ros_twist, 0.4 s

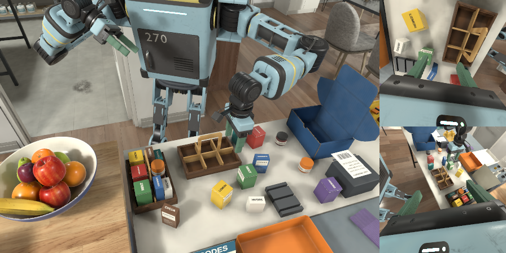R 351 -43 393, 8 81 -58, 91 18 38, 110. L 454 340 173, 3 -2 -100, -86 -52 -1, 71. Base. Camera 1069 342 786, -71 -18 -68, -25 97 1

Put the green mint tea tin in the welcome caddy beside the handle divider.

right_twist: {linear: {x: 0.000, y: 0.000, z: 0.000}, angular: {x: 0.00, y: 0.00, z: 0.00}}
right_gripper: {position: 0.110}
left_twist: {linear: {x: 0.071, y: 0.138, z: -0.114}, angular: {x: 0.25, y: 0.18, z: 0.00}}
left_gripper: {position: 0.080}
cmd_vel: {linear: {x: 0.000, y: 0.000}, angular: {z: 0.000}}
